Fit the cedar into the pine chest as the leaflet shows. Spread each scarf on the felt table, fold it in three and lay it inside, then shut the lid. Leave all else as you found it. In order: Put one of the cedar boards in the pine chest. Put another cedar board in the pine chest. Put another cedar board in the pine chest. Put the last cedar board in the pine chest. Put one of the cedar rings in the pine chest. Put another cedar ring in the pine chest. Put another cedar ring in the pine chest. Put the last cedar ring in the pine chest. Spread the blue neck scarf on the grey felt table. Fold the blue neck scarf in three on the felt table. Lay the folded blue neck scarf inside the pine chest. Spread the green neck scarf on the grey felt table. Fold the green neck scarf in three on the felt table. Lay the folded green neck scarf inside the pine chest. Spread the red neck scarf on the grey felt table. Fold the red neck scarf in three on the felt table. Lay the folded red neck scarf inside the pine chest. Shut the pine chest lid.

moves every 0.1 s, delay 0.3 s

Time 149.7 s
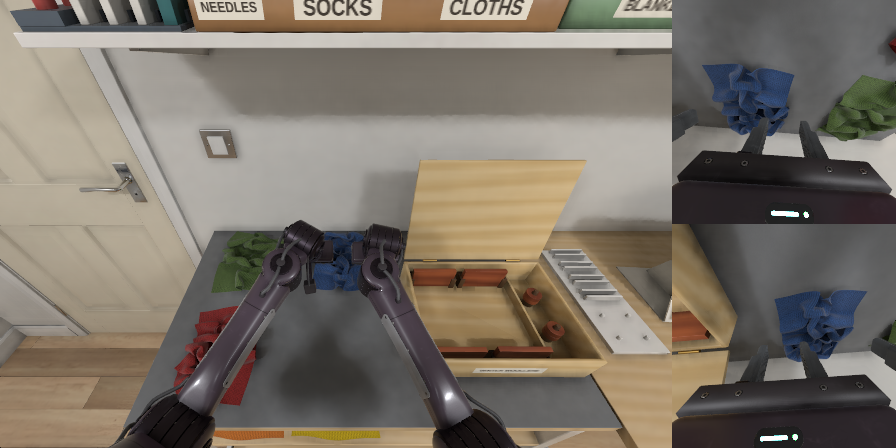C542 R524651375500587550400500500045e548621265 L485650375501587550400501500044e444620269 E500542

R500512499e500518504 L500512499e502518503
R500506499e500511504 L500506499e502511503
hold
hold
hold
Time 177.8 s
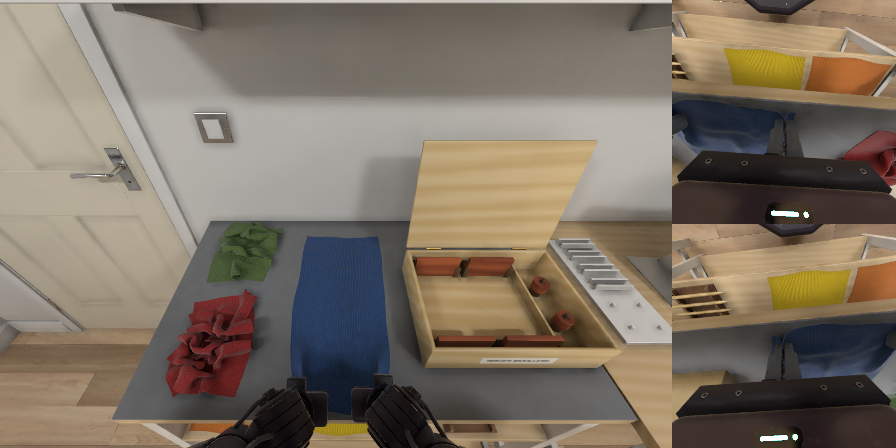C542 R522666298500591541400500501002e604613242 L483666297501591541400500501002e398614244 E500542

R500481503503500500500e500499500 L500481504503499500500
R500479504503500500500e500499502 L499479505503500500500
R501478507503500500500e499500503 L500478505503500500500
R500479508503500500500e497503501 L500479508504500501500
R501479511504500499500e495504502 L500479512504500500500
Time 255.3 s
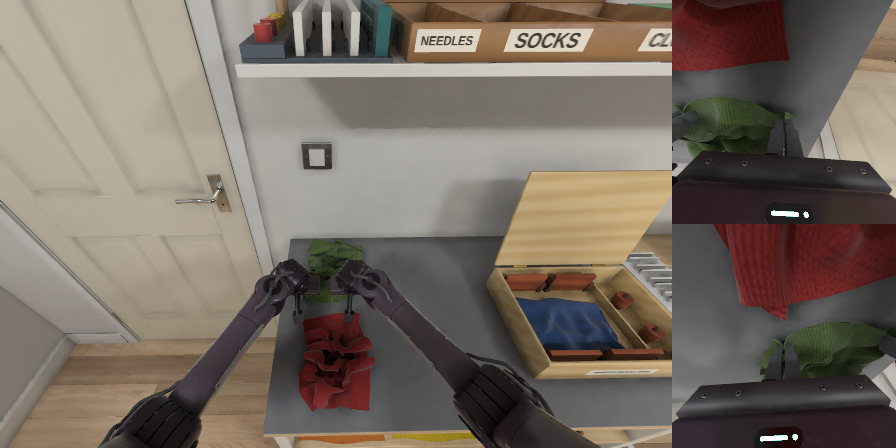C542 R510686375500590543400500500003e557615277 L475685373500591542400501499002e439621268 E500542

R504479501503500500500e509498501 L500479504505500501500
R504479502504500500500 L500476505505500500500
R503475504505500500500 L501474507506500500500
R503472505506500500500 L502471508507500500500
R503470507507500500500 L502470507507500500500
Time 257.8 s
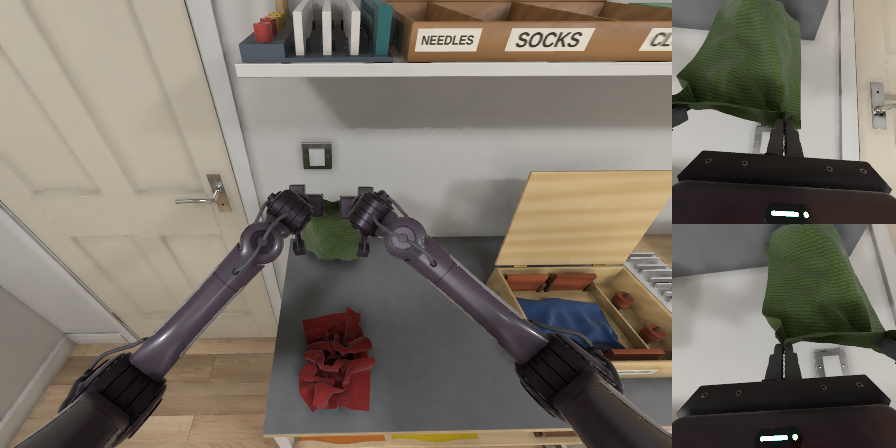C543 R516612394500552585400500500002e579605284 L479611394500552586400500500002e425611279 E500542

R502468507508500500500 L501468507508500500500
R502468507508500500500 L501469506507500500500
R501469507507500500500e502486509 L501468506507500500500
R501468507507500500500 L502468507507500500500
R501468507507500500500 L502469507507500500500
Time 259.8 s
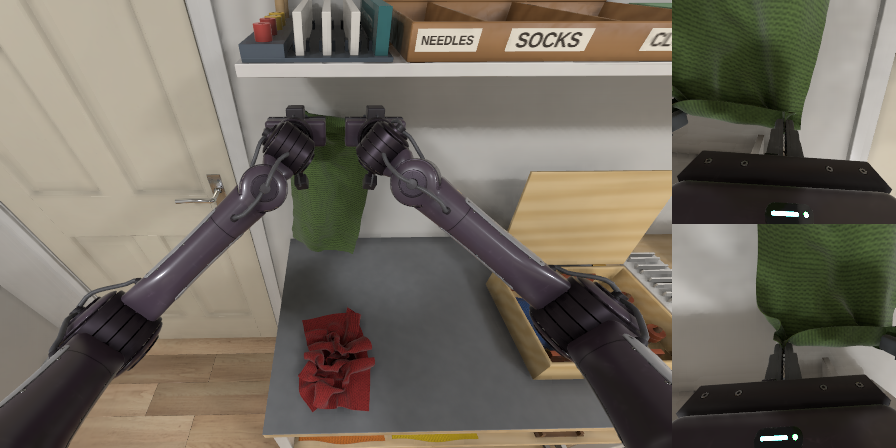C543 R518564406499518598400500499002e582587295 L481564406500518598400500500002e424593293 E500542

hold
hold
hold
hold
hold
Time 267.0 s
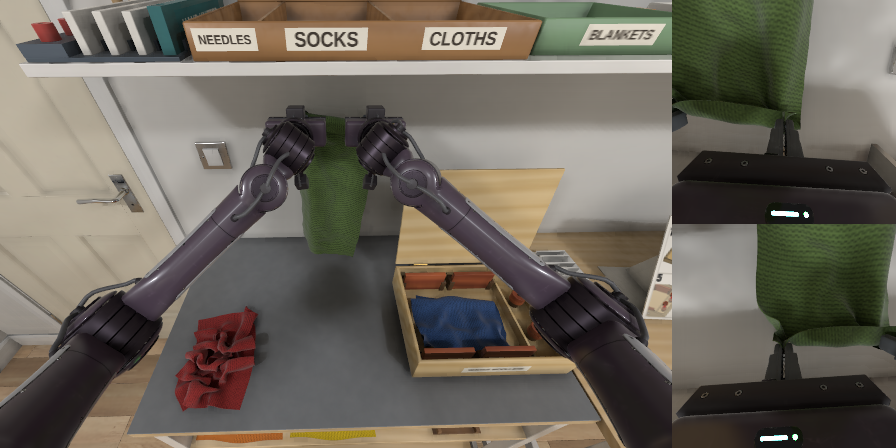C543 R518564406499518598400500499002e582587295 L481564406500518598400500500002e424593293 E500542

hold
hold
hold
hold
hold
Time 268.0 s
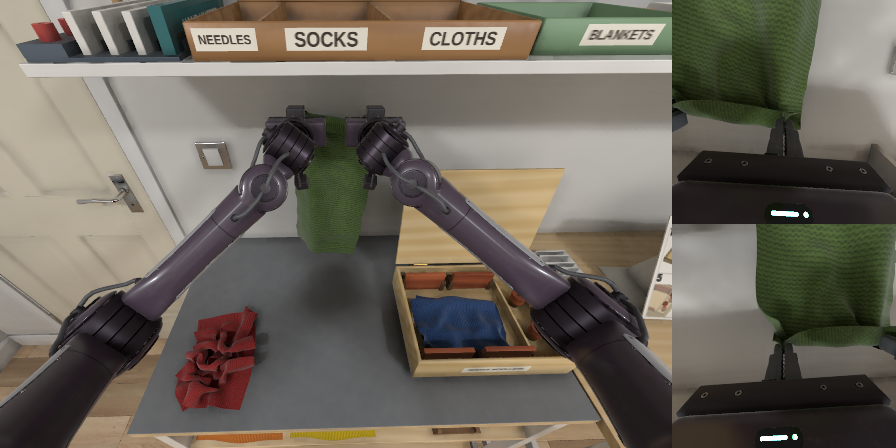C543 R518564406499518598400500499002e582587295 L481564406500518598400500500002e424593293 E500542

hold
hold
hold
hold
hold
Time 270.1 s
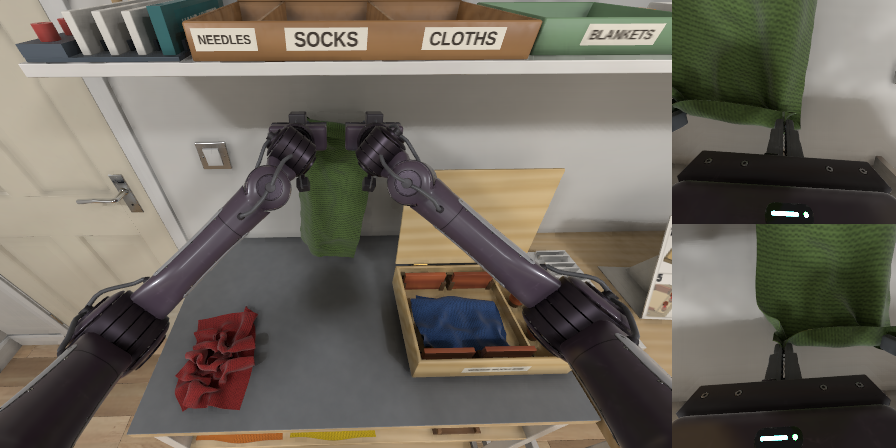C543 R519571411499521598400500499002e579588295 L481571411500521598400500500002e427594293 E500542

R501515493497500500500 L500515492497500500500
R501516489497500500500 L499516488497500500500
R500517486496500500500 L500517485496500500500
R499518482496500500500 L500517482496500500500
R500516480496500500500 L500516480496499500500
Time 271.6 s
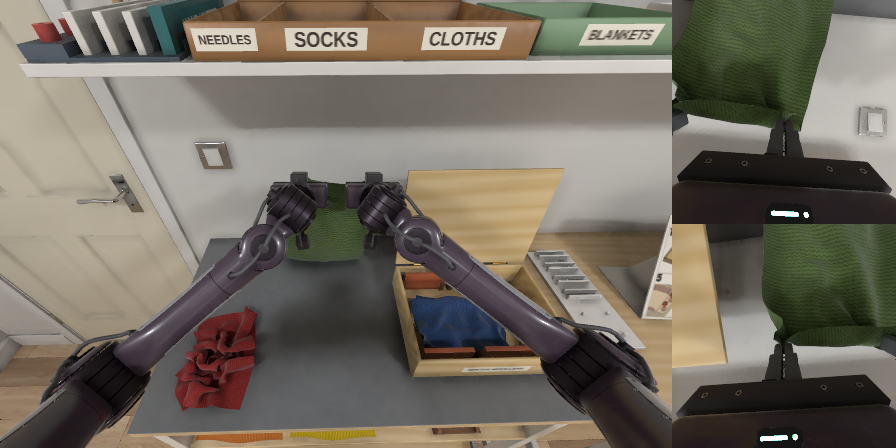C543 R519599389499541591400499499002e586601284 L482599389500541591400500500002e420606281 E500542

R500517479495500500500 L500517479496500500500
R500517478495500500500 L500517479495500500500
R500517479496500500500 L500516479495500500500
R500517479496500500500 L500516479496500500500
R500517479496500500500 L500517479496500500500
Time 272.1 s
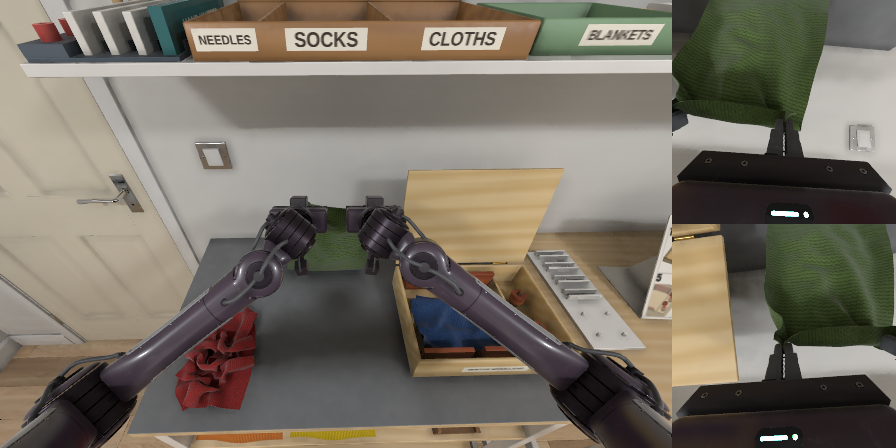C542 R519608378499549587400499499002e589606278 L482608378500549587400500500002e416610275 E500542

R500516480496500499500 L500516480496500500500
R500513483496500499500 L500514483496500500500
R500509487497500500500 L500509488
R500504493 L500504493499500501500
hold
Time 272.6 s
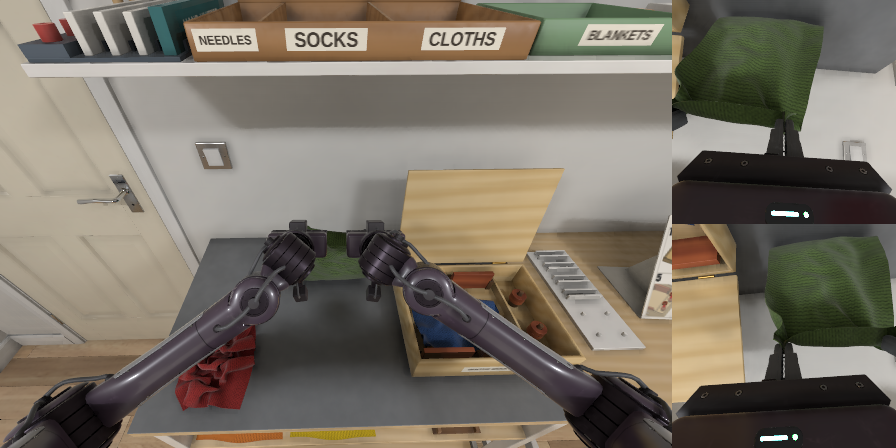C542 R519618367499556583400500499002e592609271 L482618366500556583400500500002e413613269 E500542

hold
hold
hold
R499499498
hold
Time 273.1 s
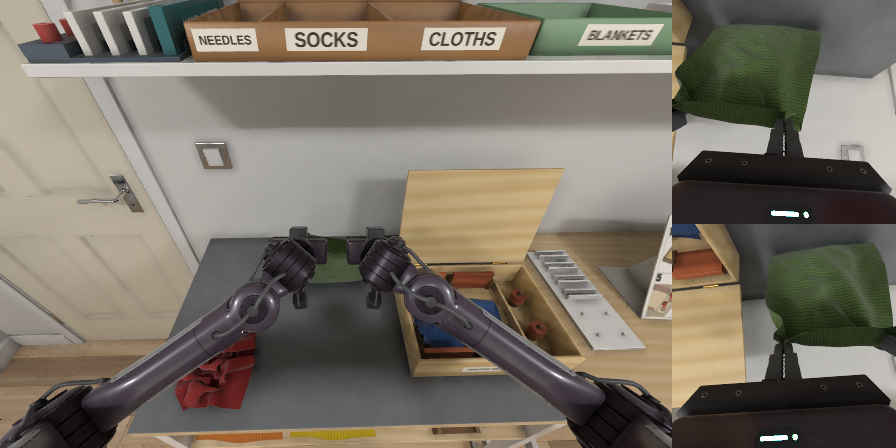C542 R519620365499557582400500499002e592610270 L482620365500557582400500500002e412612269 E500542

R499499499
hold
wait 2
R500503494499500500500 L500504495499500500500
R500508489498500500500 L500508490498500500500
R500513484497500500500 L500513484497500500500
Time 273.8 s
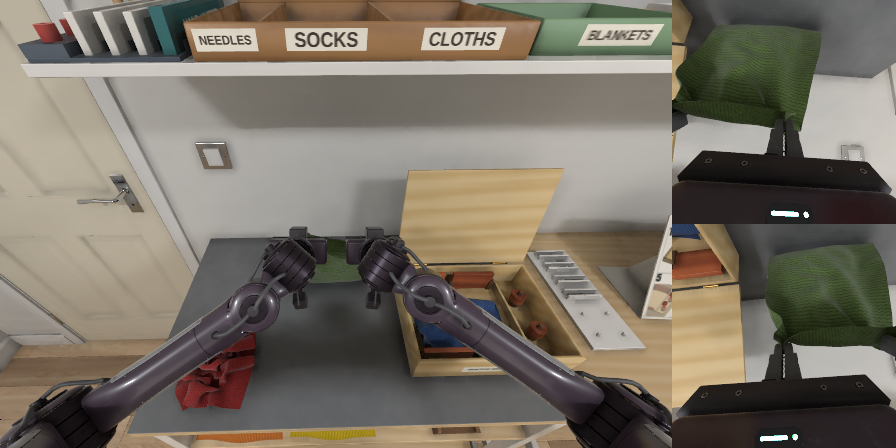C542 R519620365499557582400500499002e592610270 L482620365500557582400500500002e412612269 E500542

R500516481496500500500 L501516480495499500500
R500518479495500500500 L501518478495499500500
R500518479495500500500 L500519479495500500500
R500519479495500500500 L499519479495500500500
R500519479495500500500 L500518479495500500500
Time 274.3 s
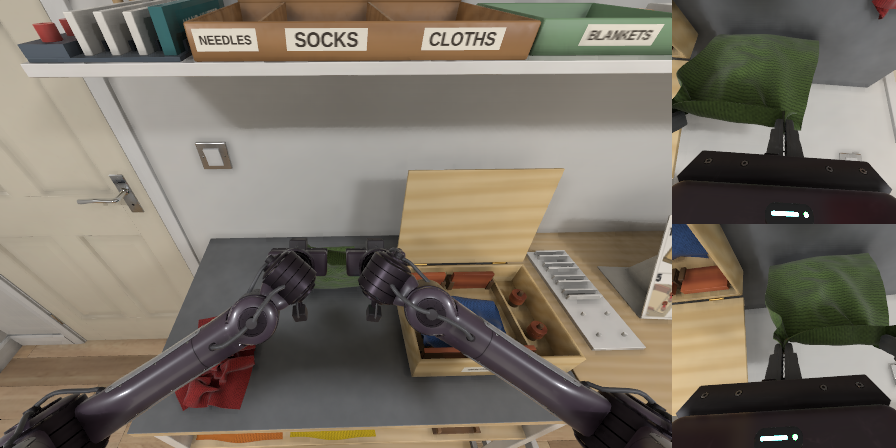C542 R519625359499561579400500499002e593611267 L482625359499561579400500499002e410613266 E500542

R500519478495500500500 L500518479495500500500
R500519479495500500500 L500519479495500500500
R499518479495500500500 L501518479495500500500
R499518479495500500500 L501518479495500500500
R500518479495500500500 L500518479495500500500
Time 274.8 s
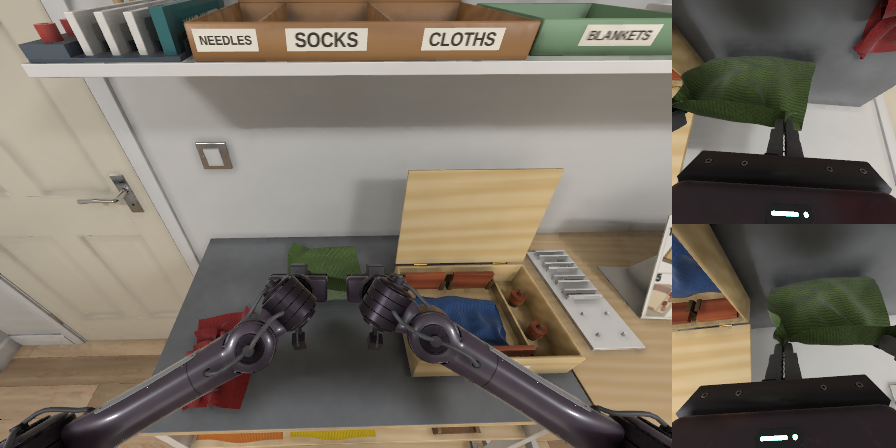C542 R519636348499568573400500499002e596613261 L482636348499569573400500499002e408615261 E500542

R501518479495500500500 L500518478495500500500
R500518478495500500500 L500518478495500500500
R499518478495500500500 L501518479496500500500
R500519479495500499500 L501518479496500500500
R500519479496500499500 L500519479495500500500
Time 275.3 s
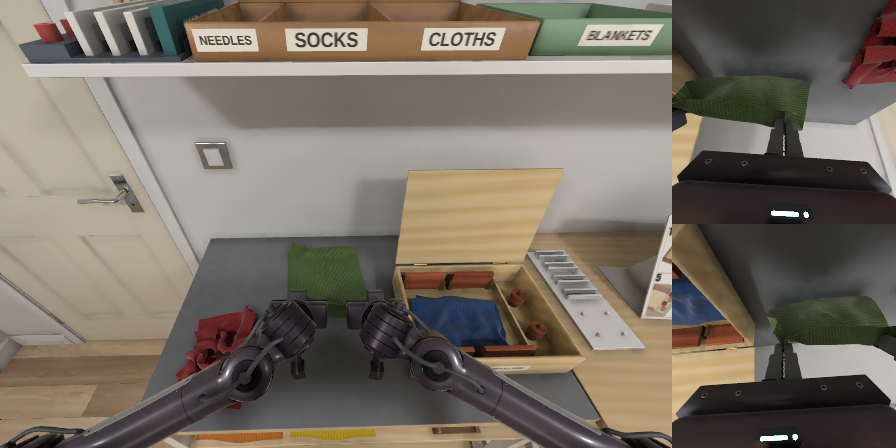C542 R519646337499575566400499499002e597614255 L482646337500575566400500499002e406616256 E500542

R500519479495500500500 L500519479495500500500
R500517480495500500500 L500518479495500500500
R500517480496500500500 L500517480495500500500
R500516482496500500500 L500516482496500500500
R500516483496500500500 L501516484497500500500
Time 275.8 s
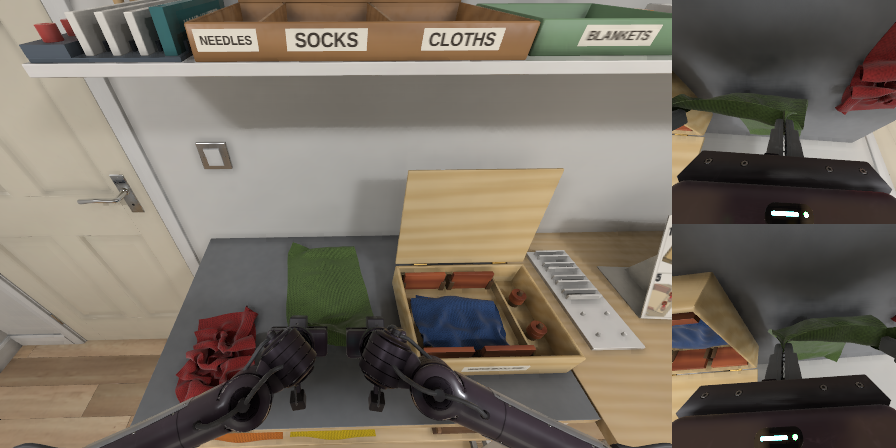C542 R519657326500581559400500499002e599614252 L482657326500581559400500500002e404616251 E500542

R499517483496500500500 L500516483496500500500
R500516484496500500500 L500516483496500500500
R500516483496500500500 L501516483496500500500
R500516482497500500500 L500516483496500500500
R500516483497500500500 L500516483496500500500
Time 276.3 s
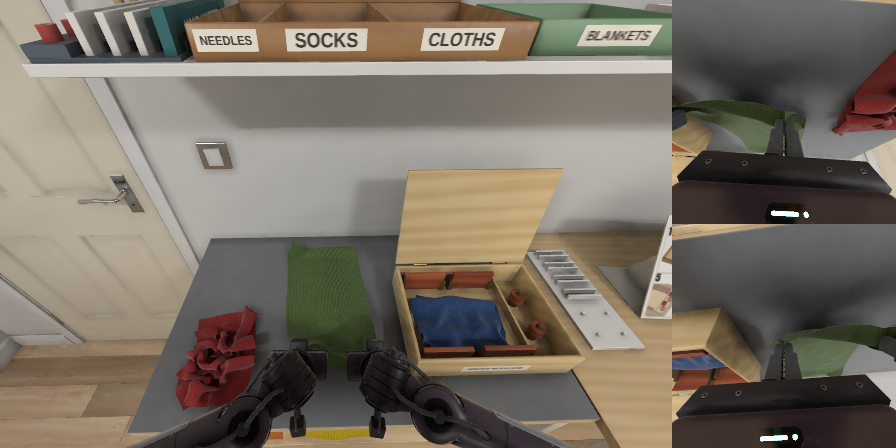C542 R519666317500585553400500499002e601614249 L482666317500585552400500499002e403617247 E500542

R499516483496500500500 L500516483497500500500
R499516483496500500500 L501515483497500500500e499500497
R500514484496500500500e500500496 L500514484497500500500e499500496
R500513486497500500500e501500498 L500513487497500500500
R500512488498500500500e500501497 L500512487497500500500
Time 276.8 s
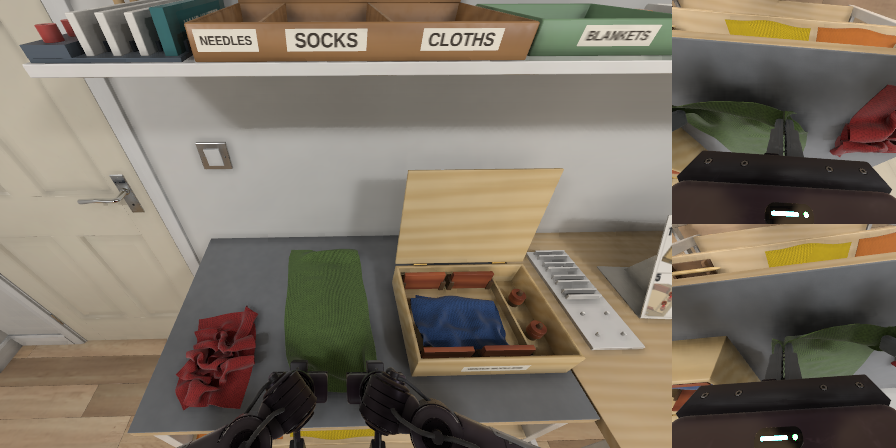C542 R519675308500589546400500499002e601615246 L482675308500589546400500499002e403618242 E500542

R500511487498500500500 L500510488498500500500
R500508490498500500500 L500508490
R500506493 L500506492499500500500
R500503496 L500503496
R500500498
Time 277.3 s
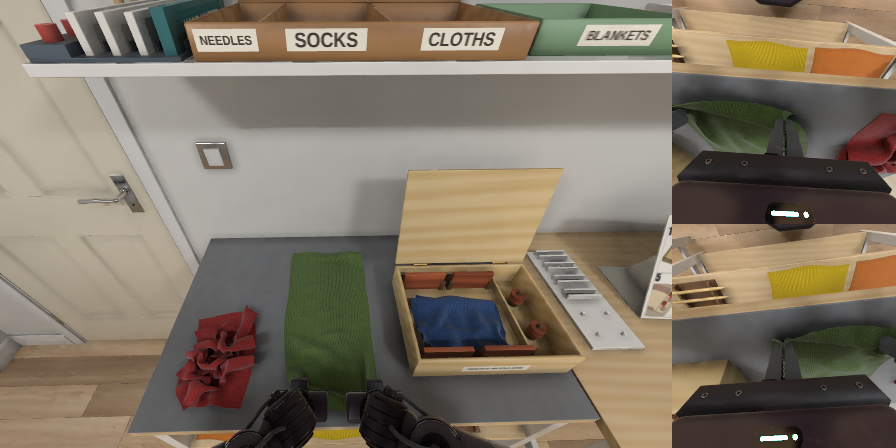C542 R519683301500591541400500499002e601615244 L482683301500591541400500499002e403618240 E500542

hold
hold
hold
R499500498 L498499498
R497500496 L497500497
R495500495 L495500495
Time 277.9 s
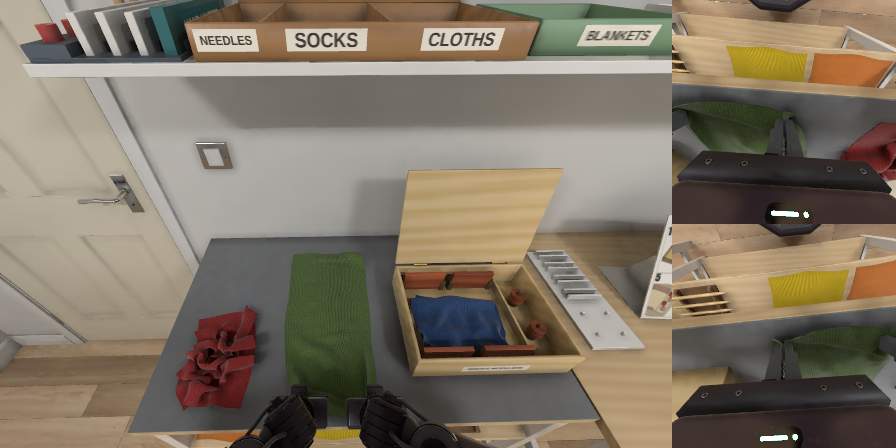C542 R519684300500591541400500499002e601615245 L482684299500591541400500499002e403618239 E500542

R494500494 L494500494
R494500494 L494500494
R493500493 L494500493
R493500493 L494500493
R494500494 L495500494
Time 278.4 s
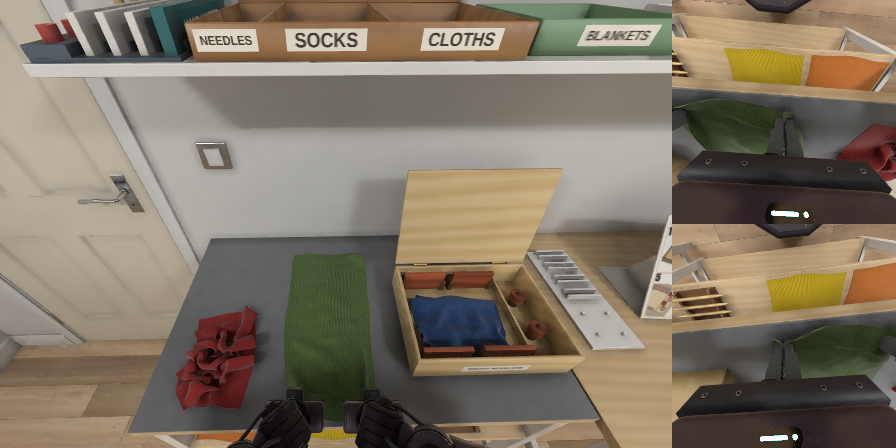C542 R517684298500591541400500499002e601615247 L480684297500591541400500499002e400616238 E500542

R495500495 L495500495
R496500495 L496500495
hold
hold
hold
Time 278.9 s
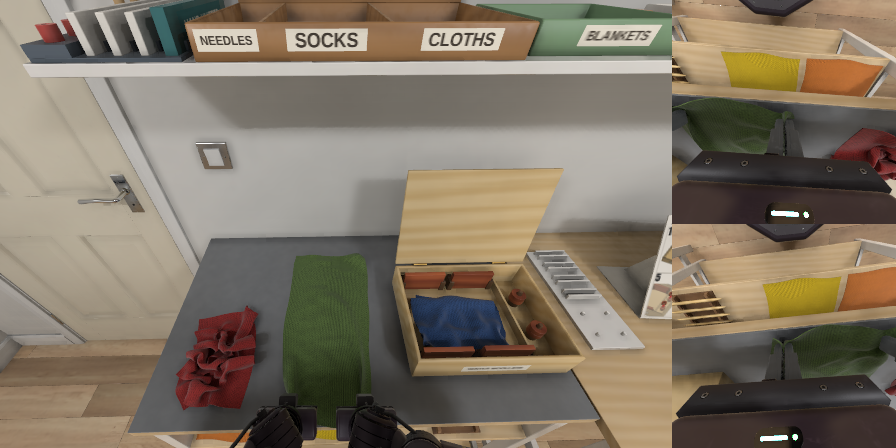C542 R514684295500591541400500499002e599615250 L477685295500591541400500499002e398615237 E500542

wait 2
R499502500 L500502500
R499504500 L499504501
R499505500 L500504500
R500504500 L501504499
R500502499
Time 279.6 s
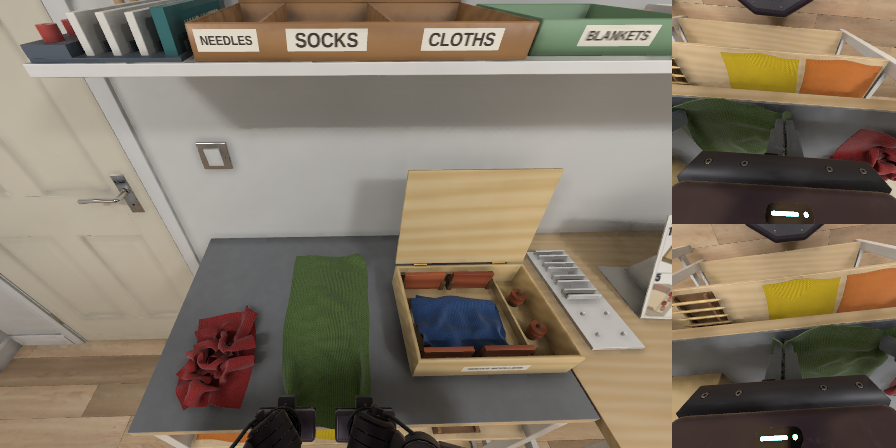C542 R514685295500591541400500499002e599615251 L477685295500591541400500499002e398614237 E500542

R501501499500500500510 L500501499500500500510
R502501499500500500507 L498501499500500500507
R504501499500500500515 L496501499500500500515
R506501499 L494501499
R506501499500500500513 L494501499500500501521
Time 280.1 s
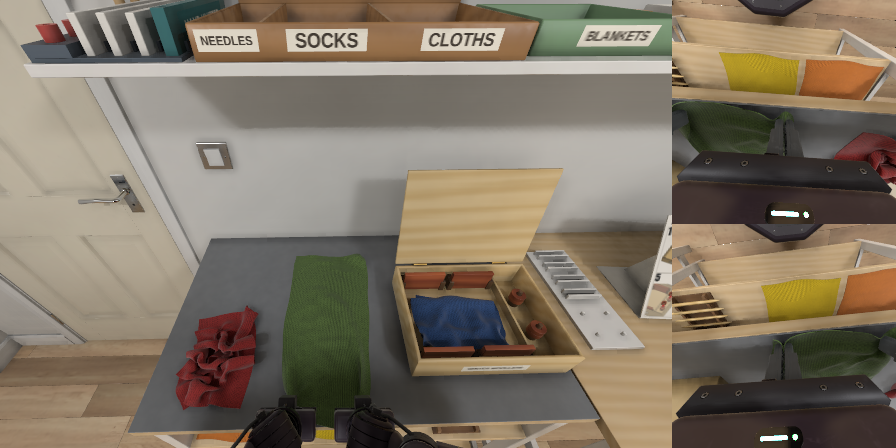C542 R513687295500591541400500499002e598616251 L477687295500591541400500499002e398615237 E500542

R506501499 L495501499
R506501499500500500519 L495501499500500500509
R506501499 L494501499
R506501499500500499508 L494501499500500501509
R506501499 L495501499
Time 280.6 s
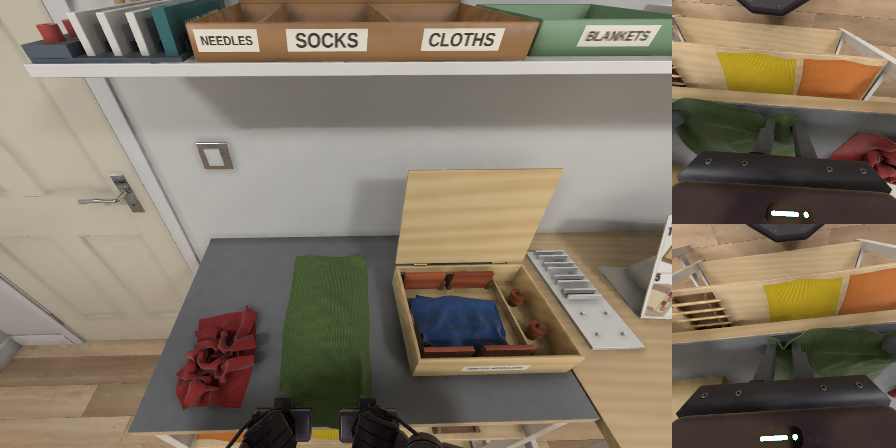C542 R516687295499591541400500499025e600615249 L475687295500591541400500499025e397614236 E500542

R505501500 L495501499
hold
R502500499 L498500499
R502498499 L498498499
R502494499500500500497 L499494499500500500497
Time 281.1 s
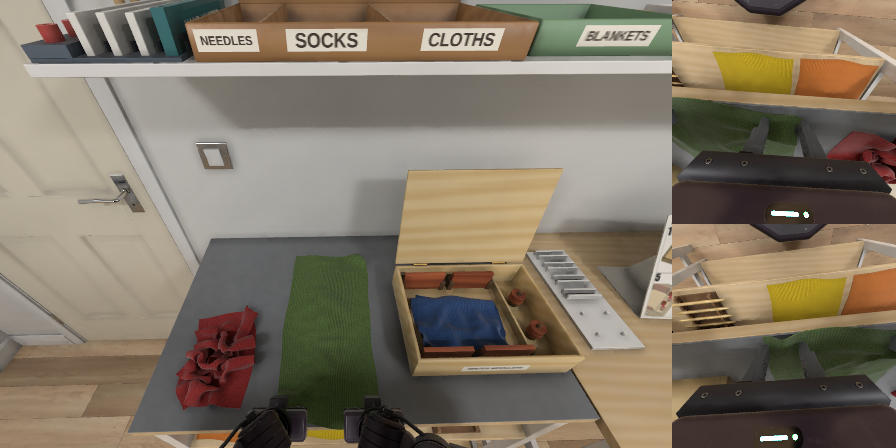C542 R518687295500591541400500499042e602614248 L472687295500591541400500499042e395613234 E500542

R500489499501500500500 L500489500
R499486499502500500496 L501486500502500500496
R499485501503500500500 L501485500
R500486501 L500486501502500500500
R500492500501500500500 L501491500
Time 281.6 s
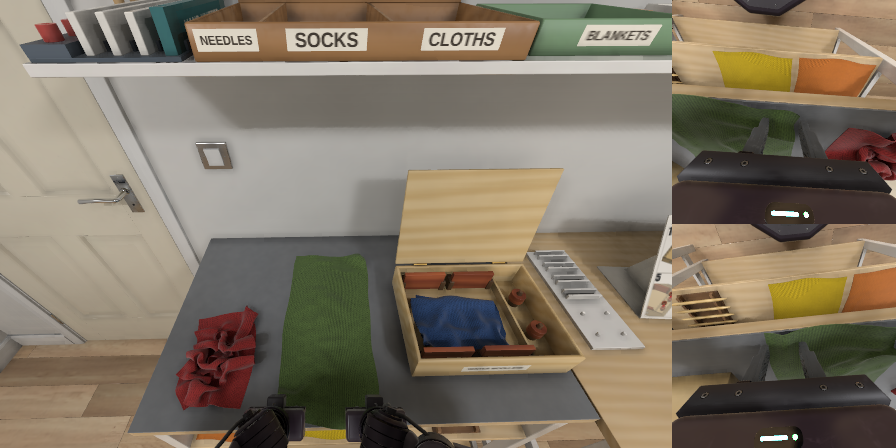C542 R519684295500591541400500499042e603613248 L471684295500591541400500499043e394612233 E500542

L501497499501500500500
R500499499
hold
hold
hold
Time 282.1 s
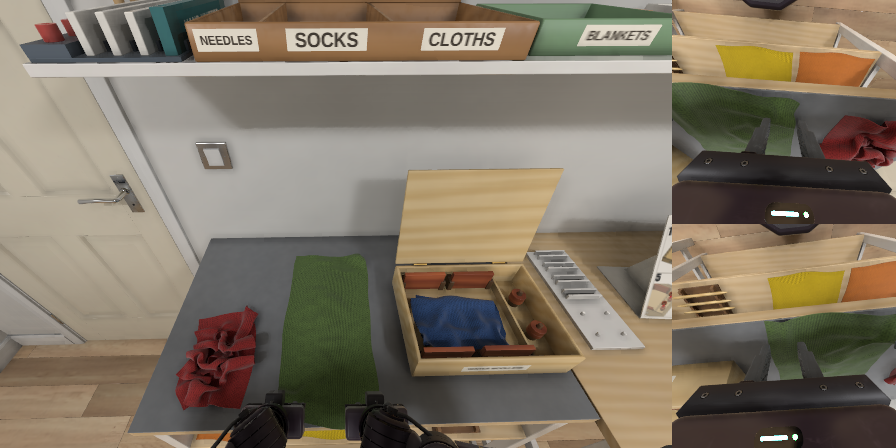C542 R518679296500590544400500499038e604611252 L472679296500590544400500499039e392610237 E500542

R499510498499500500497 L504509501499500500497
R499519497499500500497 L507518502498500500500
R499517497499500500500 L506516501
R500509499 L502509500
R500506499 L500506500
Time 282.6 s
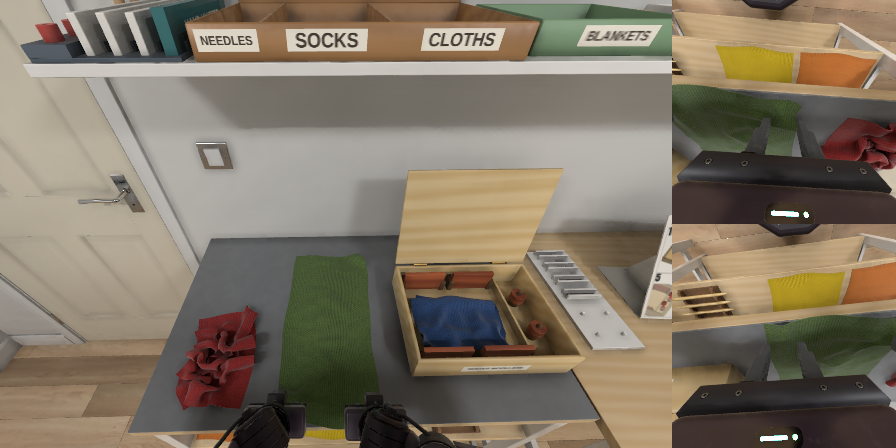C542 R518682295500590543400500499038e604611251 L473682296500590543400500499039e394611236 E500542

R500504499 L500505499
R500503499 L501503499
R500502499
L500502498
R500502499500500500495 L500502499500500500494
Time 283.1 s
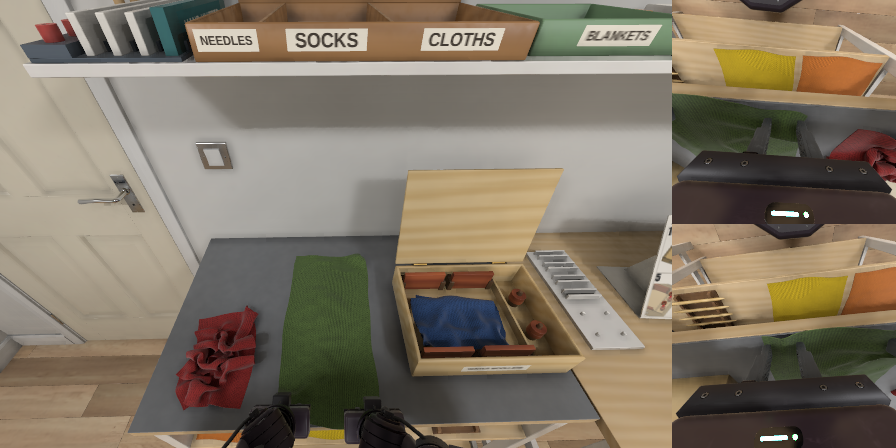C542 R518687295500591542400500499035e602613251 L474687297500591542400500499036e397614235 E500542

R499502499
R499502499500500500490 L501502498500500500490
R498502499 L502502498
R497502499500500500492 L503502499500500500490
R497502499 L504502499500500500493
R497502499500500500496 L504502499500500500492
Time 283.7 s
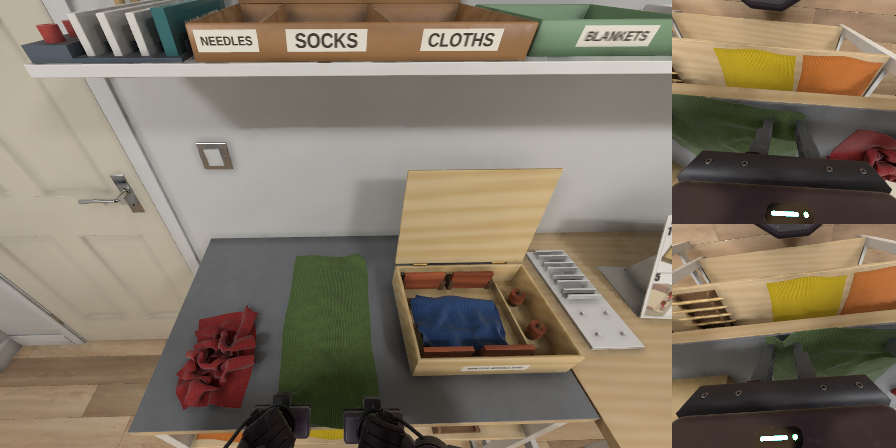C542 R518687296500590543400500500025e602613251 L474687297500590543400500499026e397614236 E500542

R496502499 L504502499
R496502499499500500495 L504502499499501500496
R496502499 L505502498
R496502498500499500497 L504502498500500500497
R496502498 L504502499
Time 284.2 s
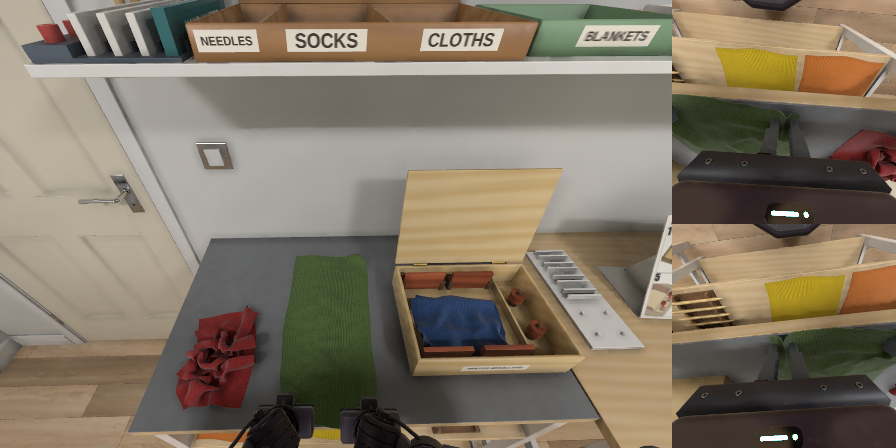C542 R516687296500590543400500500010e601613252 L476687297499590543400500499010e398615238 E500542

R497502499500500500504 L503502499
R497502499500500500495 L503502498500501500495
hold
hold
hold
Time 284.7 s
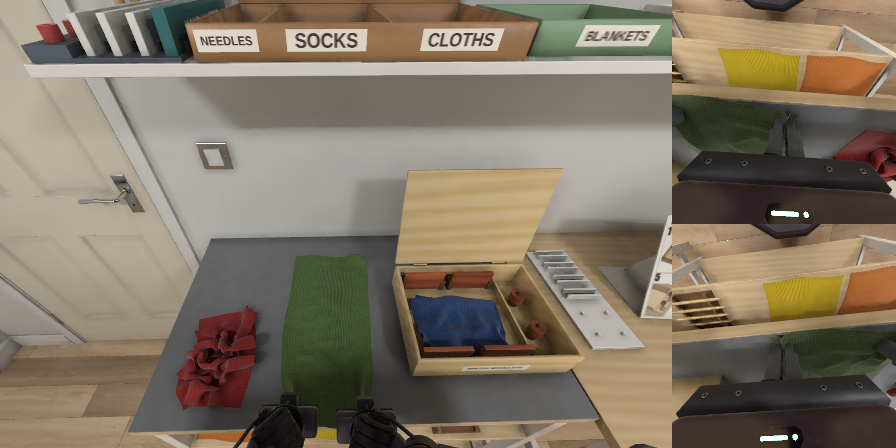C542 R514687296500590543400500500005e599614253 L477687297499590543400500499002e399615239 E500542

hold
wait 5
R500499501 L501499500
R500496503501500501500 L501495501501500500500
R500492505 L500490504
R501488507502500500500 L499487506502500500500
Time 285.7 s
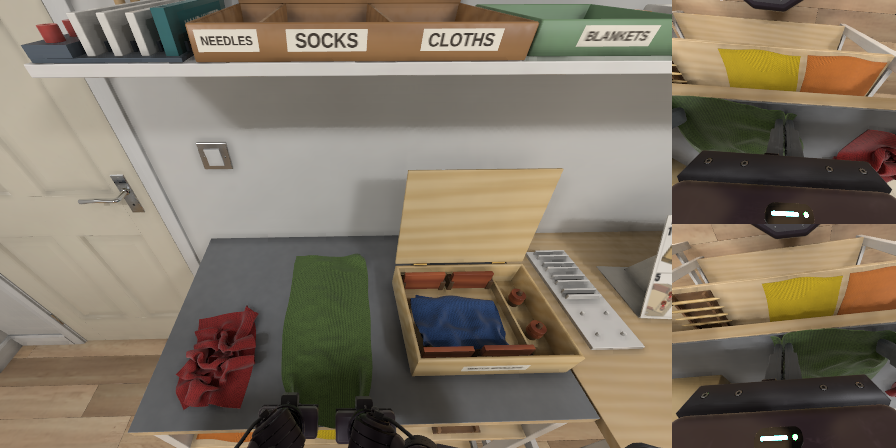C542 R514687296500590543400500499003e599614253 L478687297499590543400499500002e399615239 E500542

R501485510503500499500 L500485509503500500500
R501484513504500500500 L500482513504500500500
R500482517504500500500 L500481517504500500500
R500481520504500500500 L500481519504500500500
R500480520504500500500 L501480520505500500500
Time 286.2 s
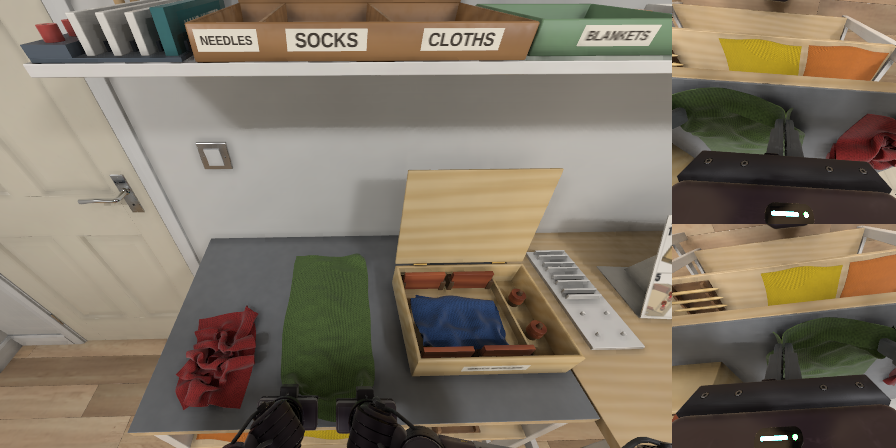C542 R514681300500589546400500499003e600613254 L478680301500589546400500500002e398614241 E500542

R500480520505500500500 L500480520505500500500
R500480521505500500500 L500480521504500500500
R500481521504500500500 L500481520504500500500
R500480521504500500500 L500480520505500500500
R500480520505500500500 L500480520505500500500
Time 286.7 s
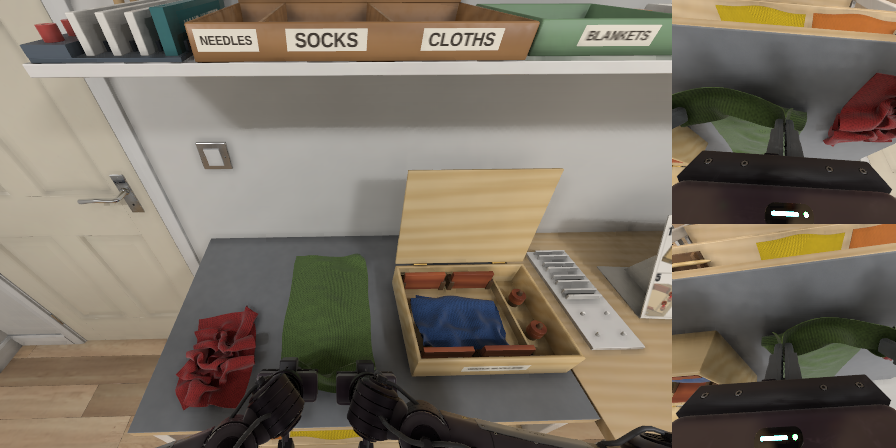C542 R514670311500585553400500500003e600612257 L477670312500585553400500500002e398613245 E500542

R500480521505500500500 L501480521505500500500
R500480521505500500500 L500481520504500500500
R500480520504500500500 L500480520504500500500
R500480520505500500500 L501480520505500500500
R500480520505500500500 L500480521505500500500
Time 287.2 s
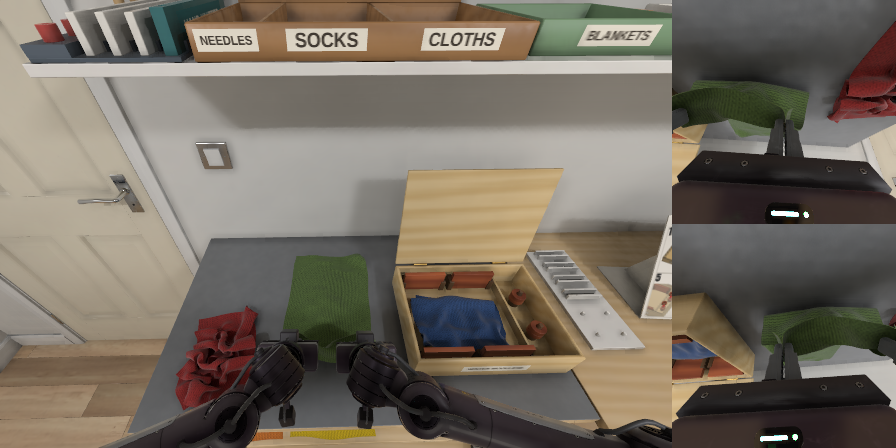C542 R514660323500580559400500499003e599612259 L478659324500580560400500500002e399614248 E500542

R500480521505500500500 L500480520504500500500
R500480521504500500500 L500480519504500500500
R500480520504500500500 L500479520505500500500
R500480519504500500500 L500480520504500500500
R500479520504500500500 L500480520504500500500
